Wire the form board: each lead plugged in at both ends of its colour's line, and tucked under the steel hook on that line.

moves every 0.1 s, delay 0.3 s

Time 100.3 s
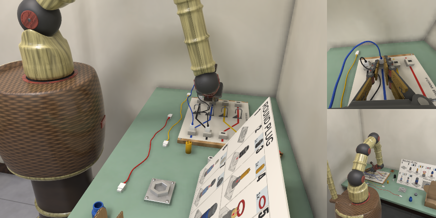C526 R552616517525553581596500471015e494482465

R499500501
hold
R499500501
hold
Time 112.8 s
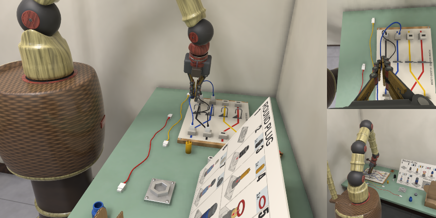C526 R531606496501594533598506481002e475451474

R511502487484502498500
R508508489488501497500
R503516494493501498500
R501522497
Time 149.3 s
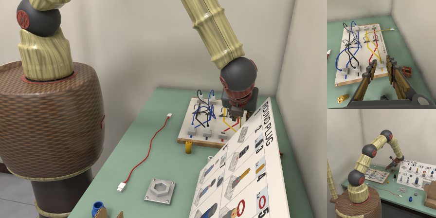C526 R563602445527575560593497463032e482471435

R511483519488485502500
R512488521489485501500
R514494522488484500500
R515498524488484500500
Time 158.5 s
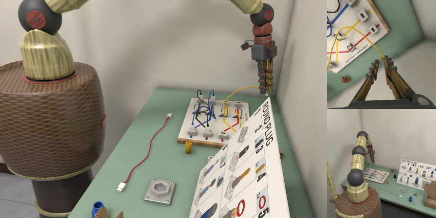C526 R599599502515598491576495564017e498480493

R487475504511516506500
R484477505511516505500
R481480505512517504500
R480481506512516504500
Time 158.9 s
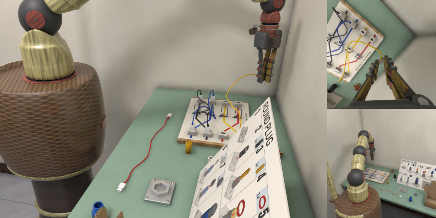C526 R596588505503600504591496542017e497476489

R478483506512516503500
R477485506512516502500
R476488506512516502500
R476492507512516501500
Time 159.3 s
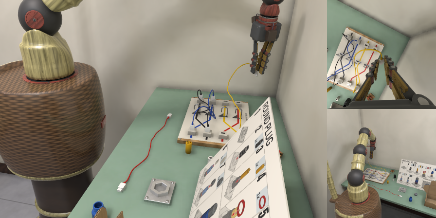C526 R590581508500598519597496523017e493470485

R477497507513516500500
R477502506513516500500
R478507506513516499500
R479511506512516498500
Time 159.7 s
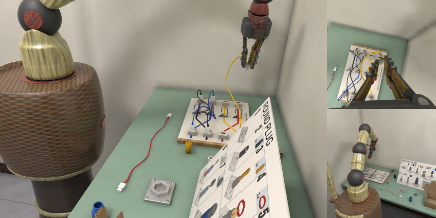C526 R581576511504594534600496499017e486460481

R479514506512516497500
R480515506512516496500
R482516505511516495500
R485517504511516495500
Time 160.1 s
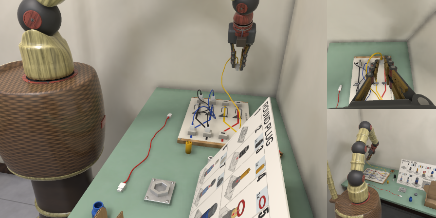C526 R572579514515586549597497476017e479454478

R489518503511516495500
R492519502511516494500
R495519500510516493500
R496520500509516492500
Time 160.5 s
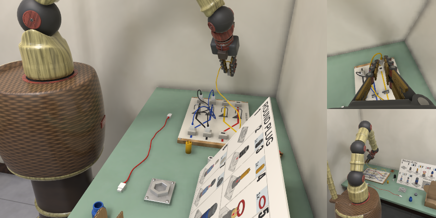C526 R565587516532576556589496454017e475453477

R498520500508515492500
R499521500507513493500
R500521499506510494500
R499520499505508496500
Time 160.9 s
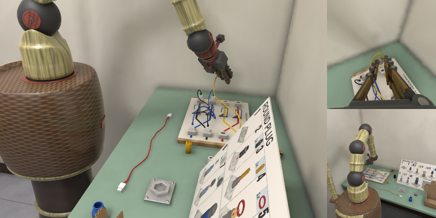C526 R563595517551564557576497435017e475460477

R499516499503505497500
R499512500501503498500
R499508500
R499504500
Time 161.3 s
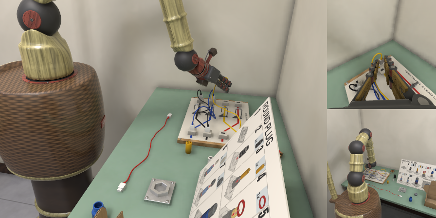C526 R563605517564555553565498424017e478470478

R499501499
hold
R499498499
hold
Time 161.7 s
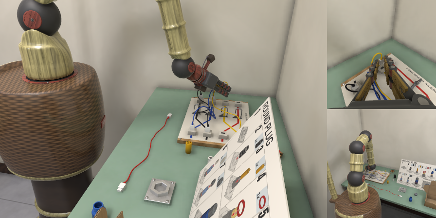C526 R563609517567553552563497422017e480474479

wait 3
R498503497501500500500
R497509495
R498512495
R499510498
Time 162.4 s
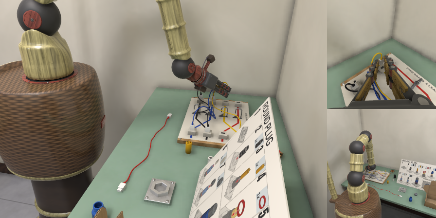C526 R563610517567553552563497422017e480475479

R500505500
R499503501
R500501500
R500501500
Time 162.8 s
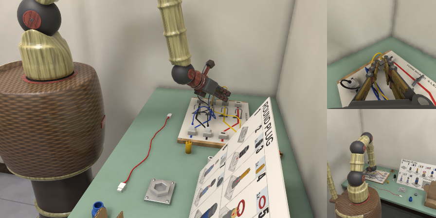C526 R563615516566553552563498422017e482479478

hold
R500500500
hold
R500500500
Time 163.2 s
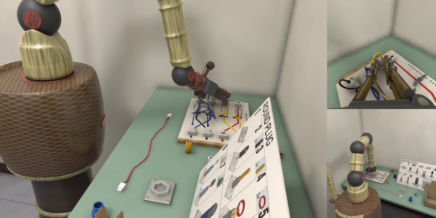C526 R563616516566553552563498422017e483480478

hold
hold
hold
hold
R500500500
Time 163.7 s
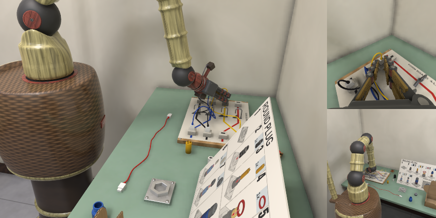C526 R563616516567553552563498422017e483481479

hold
R500501500
hold
R500501500
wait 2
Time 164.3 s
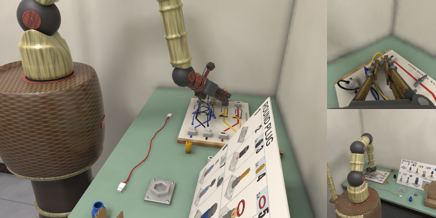C526 R563617516567553552563498422017e484481479

R500501499
R501501499501501500500
R502501499502502501500
R502501499503503502500
R501501499502503502500
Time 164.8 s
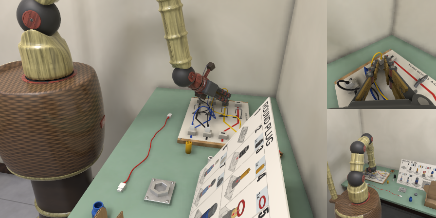C526 R564617516567553553563498422017e484481479

R499501500502503502500
R498501500501501501500
R497501500499500500500
R497501501496498497500
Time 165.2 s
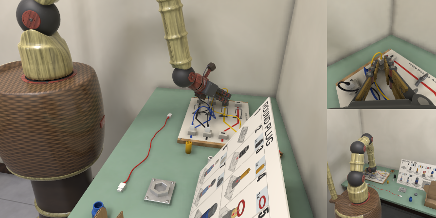C526 R564617516567553553561502421017e484482478

R497501501494496496500
R498502501495495497500
R500502500
R501503500501500501500
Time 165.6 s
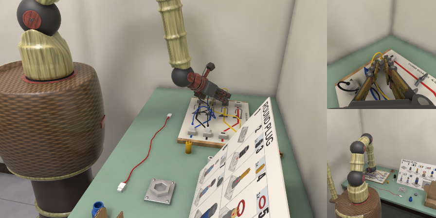C526 R563617516568552552562498421017e484481479

R501503500503502502500
R501503500502502502500
hold
hold
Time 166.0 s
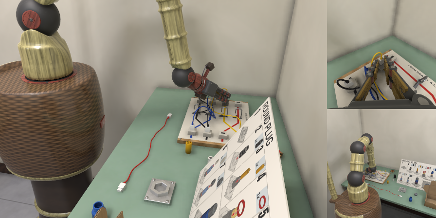C526 R563617516567552553564496423017e484482479

R500500500
R499497500
R499496500
R499495500
hold
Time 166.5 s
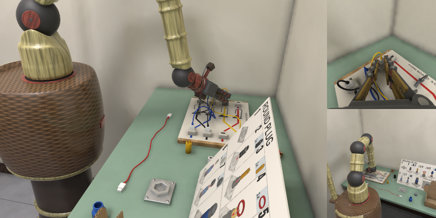C526 R564617516567553553563498422017e484482479

R499497499
R499500499
R499501499
R499501499
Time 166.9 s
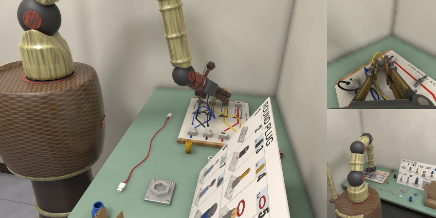C526 R564616516567553552563498422017e483480479

hold
R499502499
R499502500
hold
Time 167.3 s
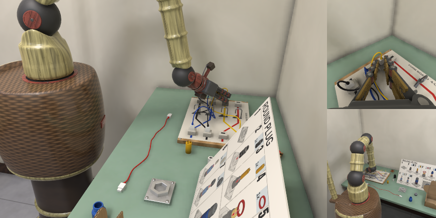C526 R564617516567553552563498422017e484481479

hold
R500501499
R501500499
R501500499501502502500
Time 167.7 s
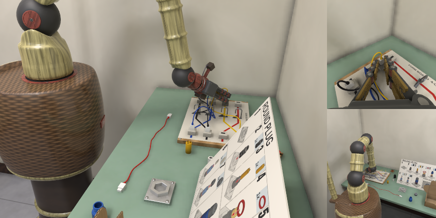C526 R564617516567552553563498422017e484481479

R501500499503503503500
R500501499503503502500
R499501499502502501500
R497501500
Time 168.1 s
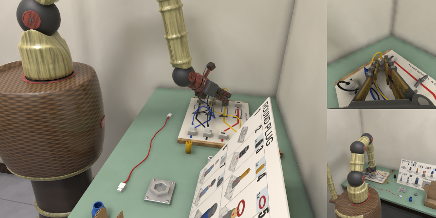C526 R564616516567553552562500421017e484481479

R497501500499500500500
R496501501497497498500
R496501501495495497500
R498502501495496497500
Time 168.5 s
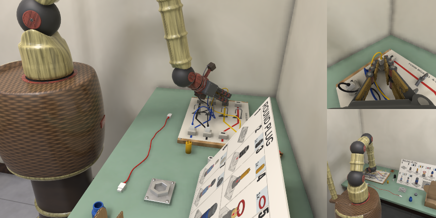C526 R564616516567552552560502420017e484481479

R499502500
R500503500500500501500
R501503500502502503500
R501504500
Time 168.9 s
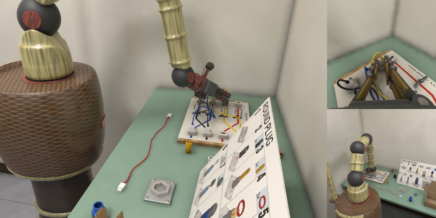C526 R563617517567552552564495423017e483481479

R500504500501501501500
hold
hold
R500505500498500504500
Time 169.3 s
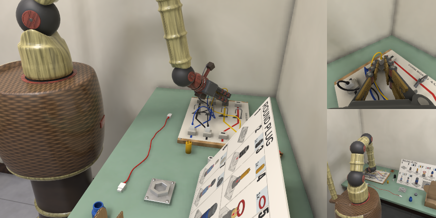C526 R564617516567553552563497422017e484481479

R500505500495500507500
R500506500493501510500
R499507499491501511500
R498508499491501511500
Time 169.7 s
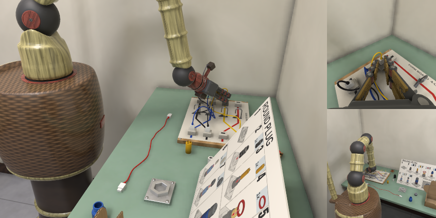C526 R564617516566555552563498422017e484481479

R498509499491500511500
R498511499493500508500
R498513499496500504500
R498514499500501500500
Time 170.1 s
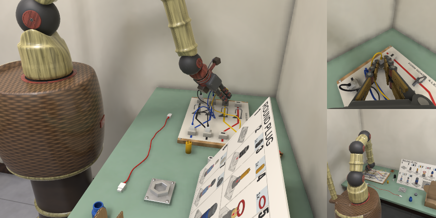C526 R564617517558568545563498422017e482475482

R498515499502500498500
hold
hold
hold
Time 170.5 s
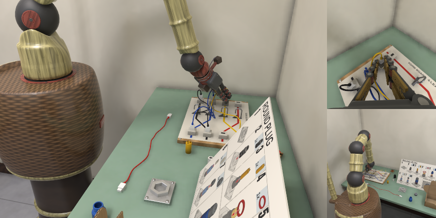C526 R564617517558569544563498422017e483474483

R499509499500500501500
R499505499502500499500
R498503499504500497500
R498501499504500496500
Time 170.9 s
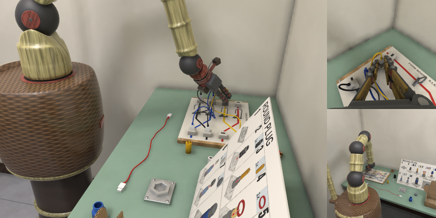C526 R564617517559567546563498422017e483476482

R499501499503499496500
R500501499502498498500
R500501500501501499500
R499502501500503500500
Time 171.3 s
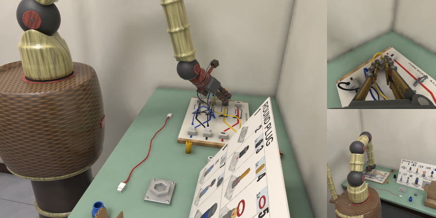C526 R564617516562561550563499423017e483477480

R500503501499501501500
R500504500498498502500
R501505500
R500507501499500501500
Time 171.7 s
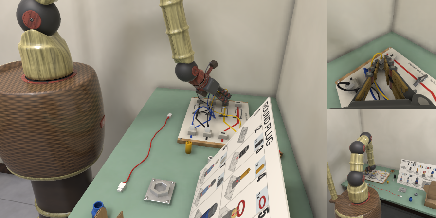C526 R564617516563560549562499422017e483478480

R500508501
R501509501
hold
hold
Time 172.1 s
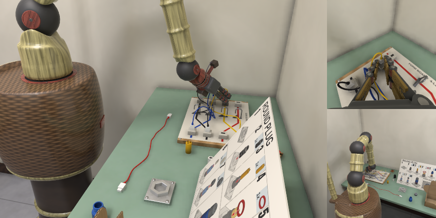C526 R564617516562561550563498423017e483478480

hold
R500507501499502502500
R499506501499504501500
R499506501499505501500
R499507501500505501500
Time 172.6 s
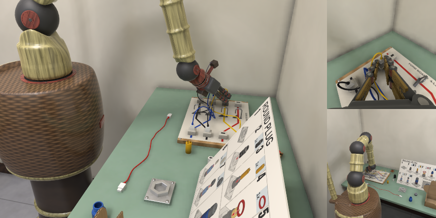C526 R564617516562561550564499423017e484479480

R500508501500504502500
hold
R500509501499502502500
hold
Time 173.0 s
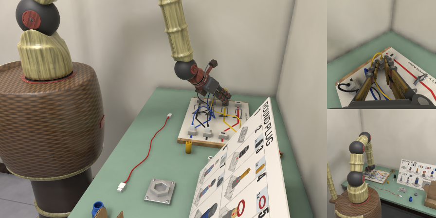C526 R564617517564561546560498420017e482478482

hold
R500505500500500502500
R499502500500498501500
R499499500500497500500
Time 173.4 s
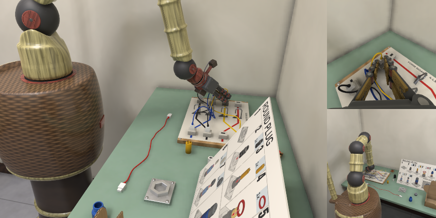C526 R564617517565561545558498419017e482478483

R498496499500496499500
R499493499501496499500
R499492499501497499500
R499491499
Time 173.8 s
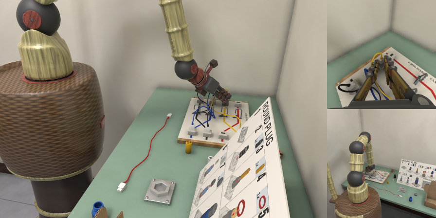C526 R564617517564561547560499420017e482477482

hold
hold
hold
hold
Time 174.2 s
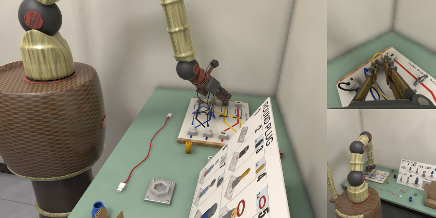C526 R564617516562562549562499422017e482477480

hold
hold
hold
hold
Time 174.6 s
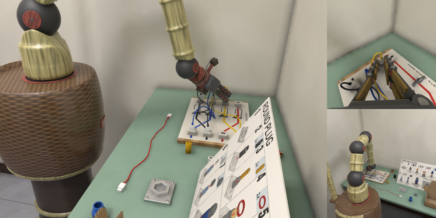C526 R564615516562560550563499422017e482476480

R498500499
R499502499500499500500
R499503499
R500503499500500501500
R499502499499500502500
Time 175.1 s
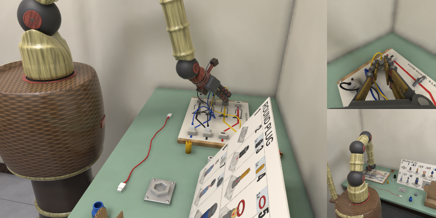C526 R564615516562560550563499422017e482476480

R499502499497500504500
R498502499496500505500
R497502499495501506500
R497501498494500507500
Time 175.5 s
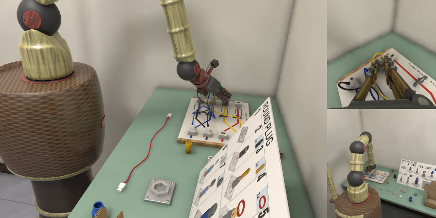C526 R564617516561561550564499423017e483477480

R497501497494500507500
R496501497495500507500
R496501497495500505500
R496501497496500504500
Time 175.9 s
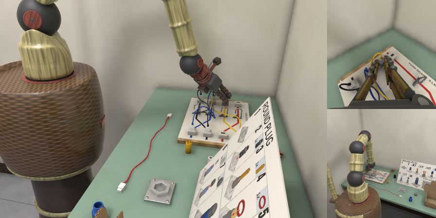C526 R564617517557568546563499423017e482474482

hold
hold
R496502497
hold
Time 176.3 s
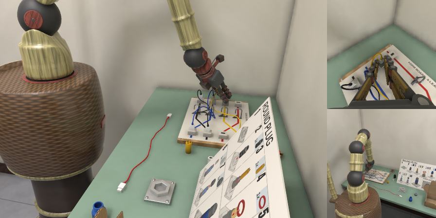C526 R564616517552574542563499423017e482471483

hold
R496503496
hold
R496504495
R495504495
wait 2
R496504496500499500500
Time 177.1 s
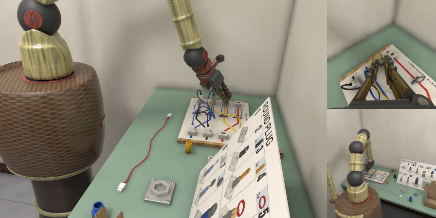C526 R564616517552574542563500423017e482471483

R496505497501499498500
R497505497501500498500
hold
R498504498499500501500
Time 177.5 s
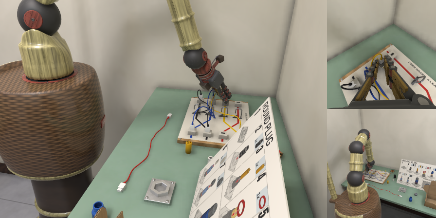C526 R564616517554572544563500423017e482471483

hold
hold
R498505498500500499500
R497506497502500497500
R498507497502500498500
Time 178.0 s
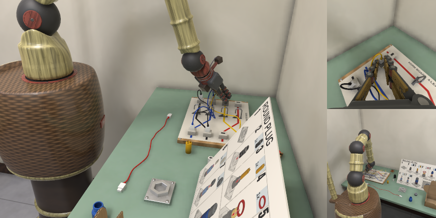C526 R564616517555570545563500423017e482473482

R498508497500500500500
R498509499
R499510499498500502500
R499510499497500504500
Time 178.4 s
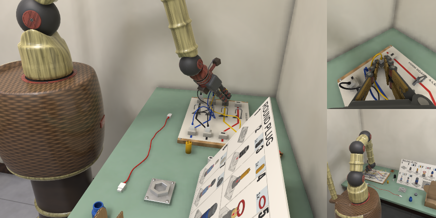C526 R564617516558566548564500423017e482475481

R498510498496500505500
R498511498495500505500
R498512498496500505500
hold
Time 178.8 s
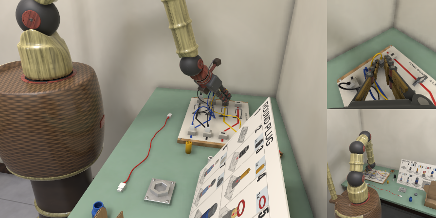C526 R564617517557567547564500423017e483476481

R498512498497501504500
hold
hold
hold
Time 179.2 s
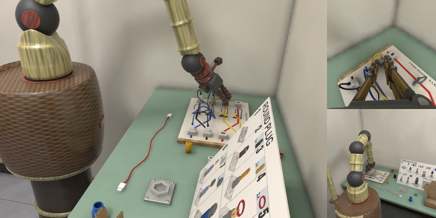C526 R564617517555570546564499423017e483475482

R497511497497499503500
R497509496496498504500
R496509495496499505500
R495510495496500504500
R495510495
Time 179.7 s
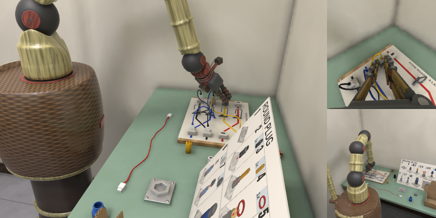C526 R564617517555570545564499423017e483474482

R495510495498501502500
R496510497500501500500
R497510497501501499500
R497511498
